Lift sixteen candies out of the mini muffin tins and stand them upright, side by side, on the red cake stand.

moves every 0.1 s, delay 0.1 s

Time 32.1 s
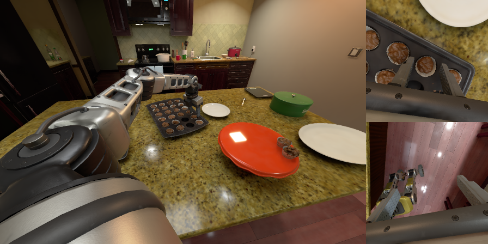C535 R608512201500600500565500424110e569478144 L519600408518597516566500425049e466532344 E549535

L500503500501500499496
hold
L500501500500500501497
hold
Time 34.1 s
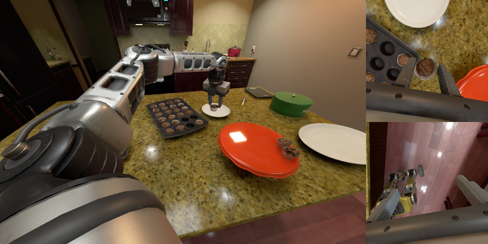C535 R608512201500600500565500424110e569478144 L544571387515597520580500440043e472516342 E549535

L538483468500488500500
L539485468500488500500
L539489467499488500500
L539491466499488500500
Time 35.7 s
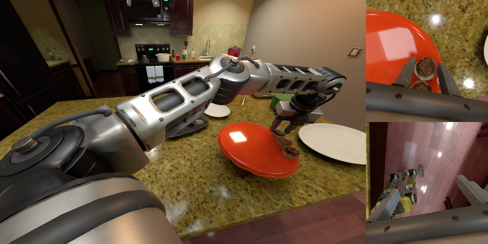C535 R608512201500600500565500424110e569478144 L597577342506597523597500476043e523519316 E549535

hold
hold
L500501500500499500507
hold
hold
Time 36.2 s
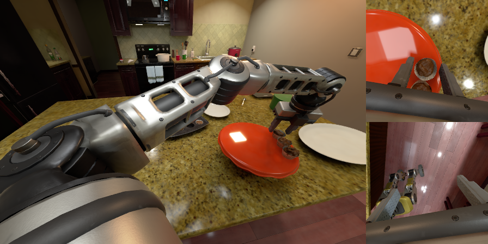C535 R608512201500600500565500424110e569478144 L597577342506597523597500477049e523519316 E549535

hold
L499495501
L497487501
L488481504
L476479507e476475518
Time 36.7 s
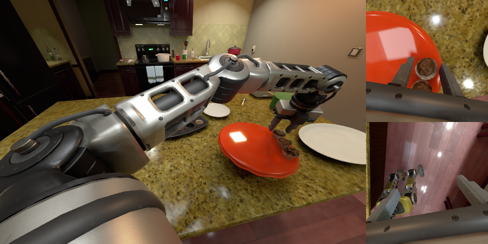C535 R608512201500600500565500424110e569478144 L596575342506597524597500477049e522517316 E549535

L464481510e465472524
L456486512500501500500e456478528
L452492514
L451496514499501501500
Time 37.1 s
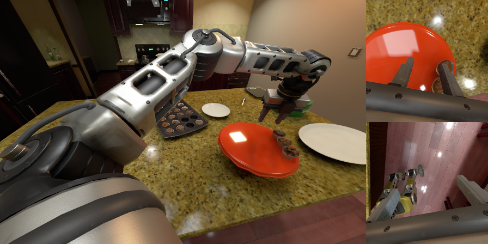C535 R608512201500600500565500424110e569478144 L582567347506597524597500476049e507507327 E549535

L451499514499501501500
L451501514
L451503515499501500500
L451505514499502501500
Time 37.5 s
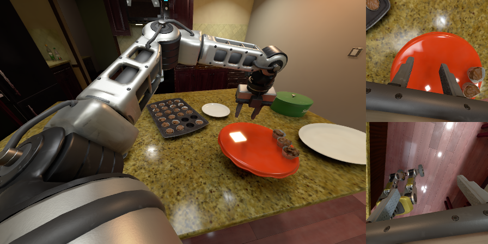C535 R608512201500600500565500424110e569478144 L560566353506597523597500475049e485504336 E549535

L451507514
L452509514499501501500
L452511514
L453512513500502500500
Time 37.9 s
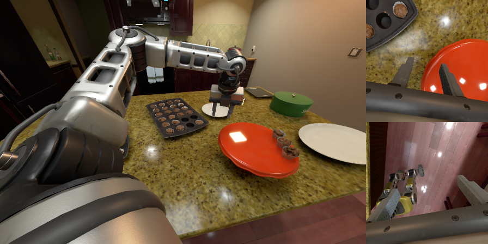C535 R608512201500600500565500424110e569478144 L539569359506597522596500473049e464507340 E549535

L453514513
L453515514499501501500
L454517513499501501500
L455519513e462531490
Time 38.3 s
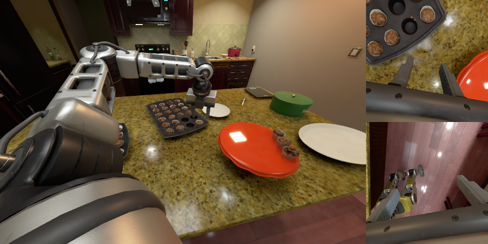C535 R608512201500600500565500424110e569478144 L518575365507598521596500471049e443516338 E549535

L455519513500501501500
L454521513499501501500
L458522512
L462522511500501500500
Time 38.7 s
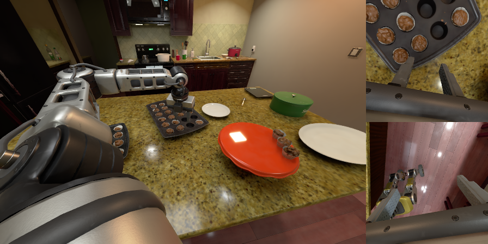C535 R608512201500600500565500424110e569478144 L497583371507598520595500469049e427528332 E549535

L470520509
L481519505
L490513502
L497505501
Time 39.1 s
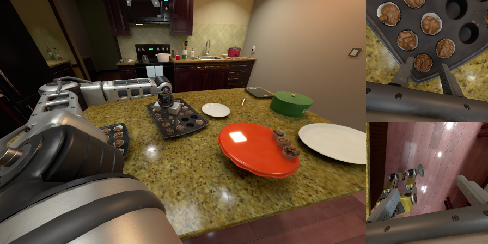C535 R608512201500600500565500424110e569478144 L484593374507598520595500468049e419534326 E549535

L500501501
hold
hold
L501512499
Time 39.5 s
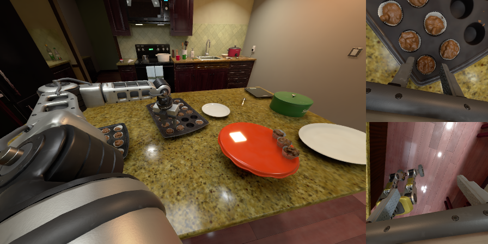C535 R608512201500600500565500424110e569478144 L483594375507598520595500468049e418535326 E549535

L501523499
L501519500
L500509500500500500497
L500503500500500500496
